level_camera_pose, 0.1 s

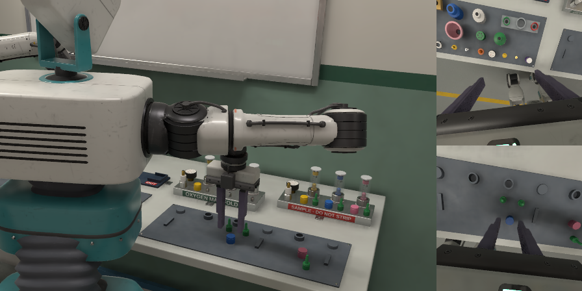R 51 619 1105, 0 100 0, 92 0 -39, 43. L -405 427 1228, 0 100 0, 100 0 -9, 128. Base. Camera 1435, 1 34 94, 100 -3 0
R513655526500600500592500461043 L399607557500600500600500491128 B500500500

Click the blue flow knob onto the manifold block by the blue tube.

R513656526500600500592500461043
